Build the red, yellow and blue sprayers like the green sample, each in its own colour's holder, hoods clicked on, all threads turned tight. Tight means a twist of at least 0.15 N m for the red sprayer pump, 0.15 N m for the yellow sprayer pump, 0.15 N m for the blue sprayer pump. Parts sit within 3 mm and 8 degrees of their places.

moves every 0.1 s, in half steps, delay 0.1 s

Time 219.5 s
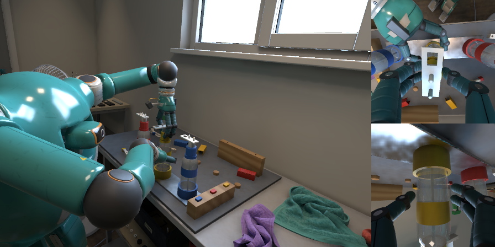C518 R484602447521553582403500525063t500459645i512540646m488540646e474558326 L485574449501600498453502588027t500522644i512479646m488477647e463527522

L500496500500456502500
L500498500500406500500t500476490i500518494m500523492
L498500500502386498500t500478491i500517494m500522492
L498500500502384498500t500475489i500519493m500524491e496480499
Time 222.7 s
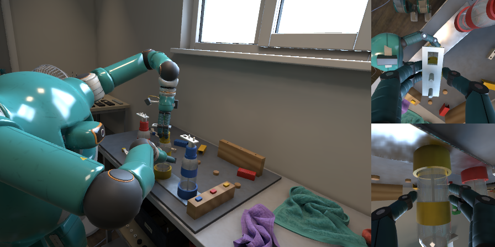C518 R484602447521553582403500525053t500464646i512534647m488534647e474558326 L485574449499600498511502599027t500522645i512480647m488477647e457510520

Rt500507498i500496499m500496499 L500504500502508500500t500468483i500525489m500530487
Rt500512498i500493499m500494499 L500504500500550500500t500466482i500526489m500531486
Rm500493499 L502504500500594502500
Rt500511498i500492499m500492499 L502504500500614502500t500466482
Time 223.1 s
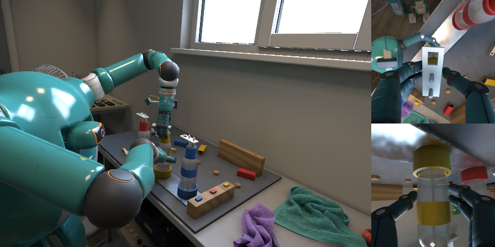C518 R484602447521553582403500525051t500465645i512534646m488534647e474558326 L485574449499600498526502596027t500522645i512480646m488478646e458510520

L502504498500620502500e511508493
Ri500492499 L500504498500620500500
L500504498500620500500
L498504500502620502500
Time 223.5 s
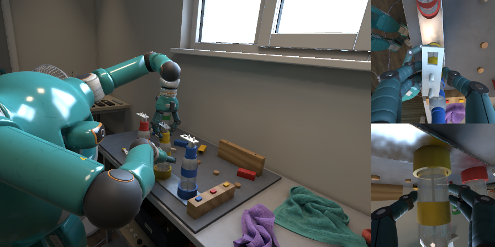C518 R484602447521553582403500525050t500466645i512533647m488533647e474558326 L485574449497600500590502543027t500522645i512480646m488478646e460513519

L500504500500618502500e508510497
L500504498500618502500
L498504498500620500500
L498504498500622502500
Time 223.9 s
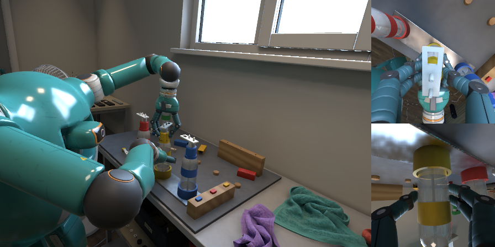C518 R484602447521553582403500525050t500466645i512533647m488533647e474558326 L485574449498600502591503458027t500522645i512480646m488478646e461515519

L498504500500620502500e504512501
L498504500500620502500
L496502501500620502500
L496502502500620502500e499510504
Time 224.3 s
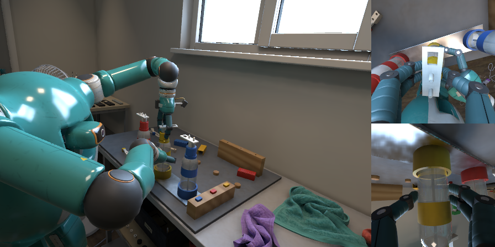C518 R484602448521553582403500525050t500467645i512534647m488533647e474559326 L485575449500600503524503403027t500522645i512480646m488478646e462518519

L498504502500618502500
Rt500509499i500491498m500491498 L498504502500616502500
L498504502500616502500e499512506
L498504502500618502500
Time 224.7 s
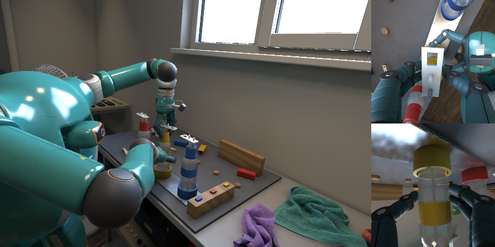C518 R484602448522553582403500525050t500467645i512534647m488534647e474558326 L485575449502600502440502420026t500522645i512480646m488478646e462521520

L500502502500618502500
L500502502500618502500
L500502502500616502500e499510504
L500502502500616502500
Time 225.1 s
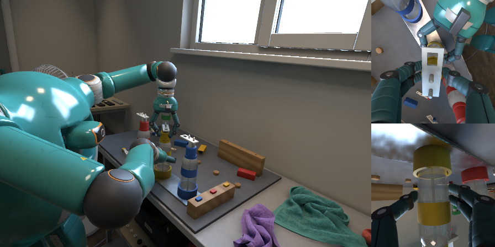C518 R484602448522553582403500525050t500466646i512533647m488533647e474558326 L485575449502600500401502486027t500522645i512480646m488478646e462524521

L500502502500616502500
L500502502500618502500t500470486i500522491m500528488e502512502
L502502500500610502500t500472487i500521492m500526489
L502502500500568500500t500469484i500524490m500529487
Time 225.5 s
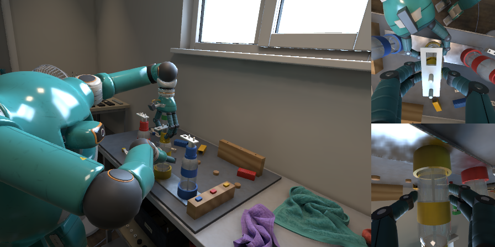C518 R484602447522553582403500526050t500466646i512533646m488534647e474559326 L485575449501600498426502567027t500522645i512480646m488478646e462526522

L500502500500526500500t500465482i500527489m500531486
Li500528488
L500502500t500466482
Rt500507499i500494499m500493499
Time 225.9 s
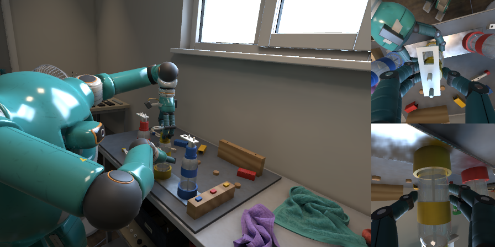C518 R484602447522553582403500526050t500466646i512533646m488534647e474559326 L485575449500600498458502591027t500522645i512479646m488478646e463527522

Rt500502500i500498500m500498500 L500500500
Rt500499500i500501500m500501500 L500498500500500500500
R499496494t500498500i500502500m500502500
R496492486t500497500i500503500m500503500 L500500500500494500500
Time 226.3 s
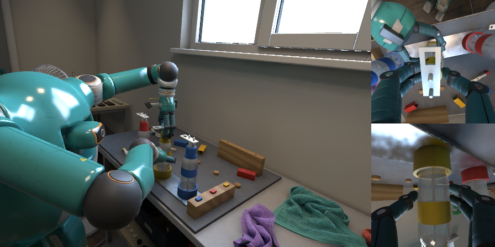C518 R484602447522553582403500526053t500464646i512535647m488536647e474559326 L485575449500600498457502590027t500522645i512480646m488478646e463527522

R493484475t500496500i500504500m500504500 L498500498502452500500
R489478463t500489500i500510500m500510500 L494500499502408500500t500470486i500522491m500528489e498484498
R490474457i500509500 L496500499500388498500t500474488i500519492m500525490
R491476461m500506499e489470461 L498500498500384498500t500474489i500519493
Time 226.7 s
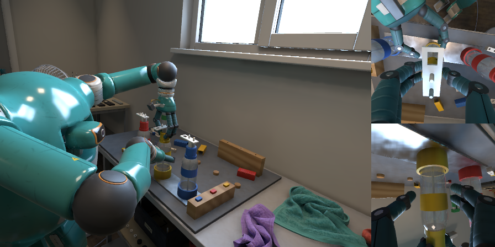C518 R483598441522553582403500525067t500457646i512541647m488542647e473556321 L484575449501600498422502562027t500522645i512480646m488478646e462526521

R492480473e492474473 L498500498500382500500t500472487i500521492m500526489
R496488482e494484483 L500500498500384500500t500468484i500524490m500529487
L500500498500384498500t500465482i500526489m500531486
R500498498 L500500498500384498500t500470485i500522491m500528488
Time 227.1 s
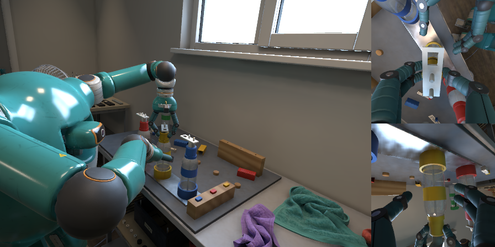C518 R481594435522553582403500525075t500453646i512545647m488546646e471551314 L484575449502600500402502478027t500522645i512480646m488478646e462523521

L502500498500384500500t500472487i500521492m500526489e501486494
L502500498500382500500t500468484i500523490m500529487
L502502498500382498500t500469485i500523491m500529488
L502502500500382498500t500468484
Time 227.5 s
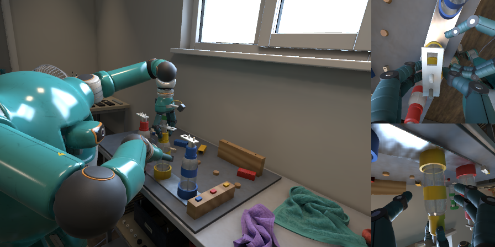C518 R481594435521553582403500525075t500453646i512545647m488546646e470550314 L484575448501600502455503411027t500522645i512480646m488478646e463520519

L502500500500384498500t500473488i500519493m500525490e499486496
L502500500500382498500t500475490i500518494m500524491
L502500500500382498500t500472487i500521492m500526489
L502500502500384498500t500475489i500518493m500524490e496486497
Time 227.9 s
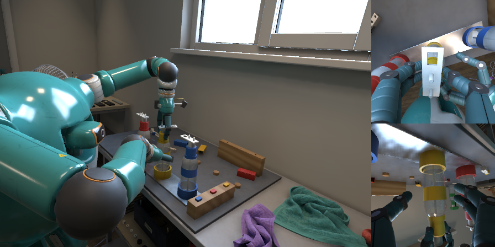C518 R481594435521553582403500525075t500453646i512545647m488546646e471551314 L485575448500600503541503409027t500523645i512480646m488478646e463518518

L502500502500384500500t500473488i500519493m500525490
L502500502500384500500
L500500502500384498500t500471487i500521492m500526489e492488503
L500500502500382498500t500472487i500520492
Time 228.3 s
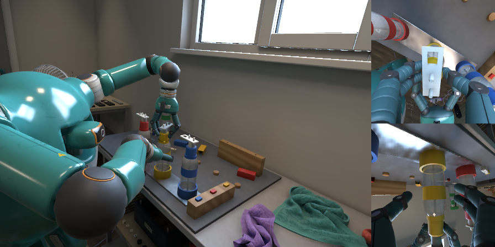C518 R481594435521553582403500525075t500453646i512545647m488546646e471551314 L485575449497600502596503473027t500522645i512480646m488478646e462515518

L500502502500382498500t500473488i500519493m500525490
L500502502500390500500t500470485i500522491m500528488e490488503
L500502502500432500500t500475489i500518493m500524491
L500502502
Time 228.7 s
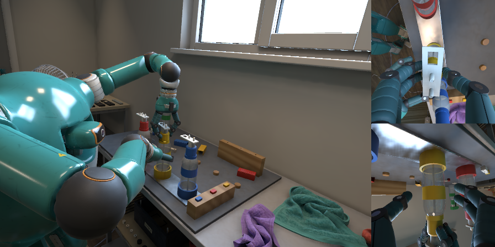C518 R481594435521553582403500525075t500453646i512545647m488546646e471551314 L485575449497600500585503552027t500522645i512480646m488478646e460513519

hold
L500502500t500471487i500521492m500526489
Ri500501500 Lt500468484i500523490m500529487
Rt500496501i500505501m500504501
Rt500487502i500514502m500513502
Rt500481502i500522501m500522501 Li500523491
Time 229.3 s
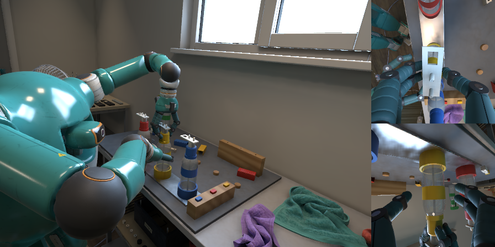C518 R481594435521553582403500525080t500451646i512548647m488548647e471551314 L485575449497600500583502555027t500522645i512480646m488478646e459512519

Rt500479499i500523499m500523499
Rt500486499m500516498
Rt500490498
Rt500495499
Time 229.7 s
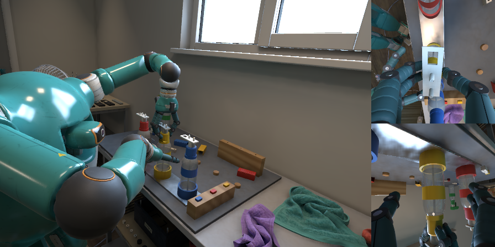C518 R481594435521553582403500525126t500428647i512573647m488572647e471551314 L485575449497600500583502555027t500522645i512480646m488478646e459512519

hold
R500498500t500504500i500496500m500496500 L500500500500498500500t500475490i500518494m500522492
R500482500t500512500i500488500m500488500 Lt500491497i500506498m500508498
R500460500m500488500 Lt500501500i500499500m500499500
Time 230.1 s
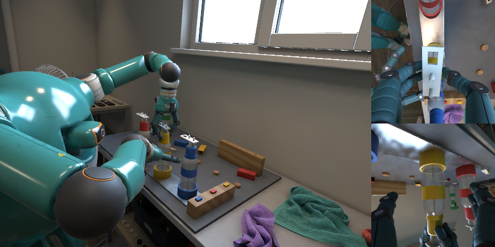C518 R481593435521553582403500525126t500427646i512571647m488571647e471551314 L485575449497600500583503556027t500523645i512480646m488478646e459512519

R500428500t500510499i500490499m500489499e504432499 Lt500502500i500498500m500498500
R498402498498498500500t500507499i500490499m500489499e498398498 Lt500503500i500497500m500497500
R496392486496490497500t500506500i500490500m500489500e483368490 L500500500t500504500i500496500m500497500
R493402475495482491500t500506500i500489500m500487500e463354483 L500498500t500510500i500489500m500491500
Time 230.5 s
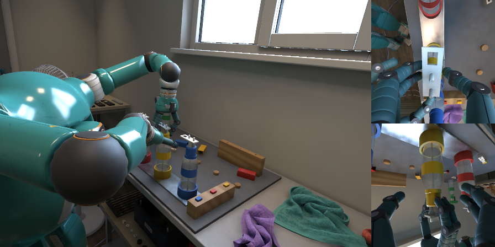C518 R481576435520553582403501524098t500440646i512556647m488555646e471537313 L485575449497600500583502556033t500526645i512477646m488474647e459512519

R494440471493478491500t500506500i500488499m500487496e458374487 L500494500t500507500m500493500
R496472468493476489500t500508500i500489495m500488492e462414489 L500488500i500493500
R498488468493478489500t500508500i500488490m500487486e475472479 L500488500i500498500
R498490470493478489500t500509499i500487485m500488488 L502488500
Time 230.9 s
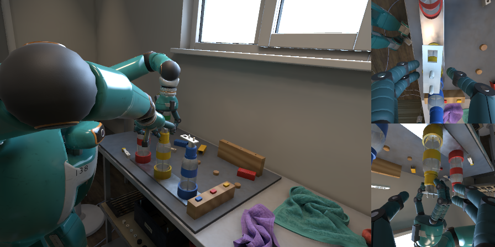C518 R480564428512556582401510508075t500448646i512542644m488539641e463511310 L485573449497600499583503556049t500533645i512467647m488467647e459512519

R496490470493476489500t500509495i500489488m500489492 L502488500
R494494467493472489500t500509491i500490493m500490496e499560464 L500488500
R496496452488460481500t500510488i500490498m500494499e501582462 L500470500
R499504432482442472500t500512488i500495500m500495500e498578466 L500452500
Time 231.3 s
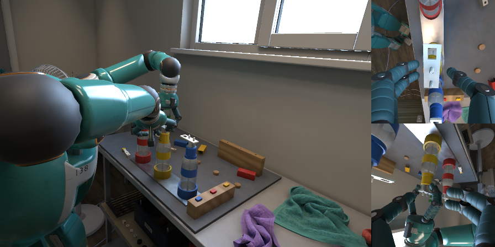C518 R479562420501561580403519487049t500460639i512528631m488526631e461518303 L485570449497600500583503556049t500533645i512468647m488467647e459511519

R502508423480430466500t500510492i500495500m500496500 L500446498
R511512426477422463500t500508496i500497500 L500456498
R526514434475416459500t500506499i500497500 L500472500
R541514446475416459500t500505500 L500486502
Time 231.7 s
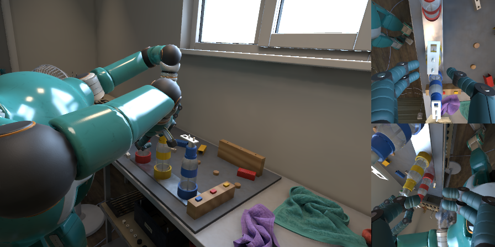C518 R479564406483573566425534443033t500471629i512522631m488522631e461530299 L485560449497600499583502556049t500533645i512468647m488467647e457507518

R555514461472414457500t500504500
R568514477472414457500t500505499i500499499m500498499
R582516491472414457500t500501500i500499500m500499500
R595518504472416455500t500501499i500498499m500498499e537472600
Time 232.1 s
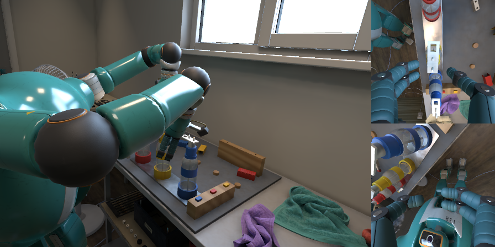C518 R493568395475591532496532405025t500478629i512520630m488520630e469529311 L485559449497600500583502556049t500533645i512468647m488467647e457507518

R598526512472420457500t500500501i500500501m500500501
R593542516475428461500i500501500
R579562516482442468500t500501501
R554578511489464477500
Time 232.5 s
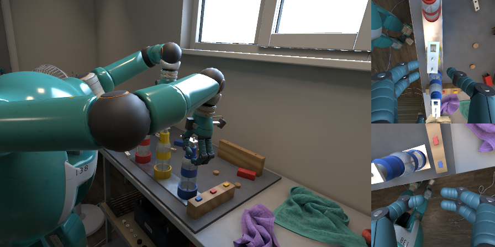C518 R513575397492600505554509416025t500478630i512520631m488520631e476526331 L485559449497600500583502556049t500533645i512468647m488467647e457507518

R531588506492482485500
R512584502
R502570502499498496500 L500500500
R500550500
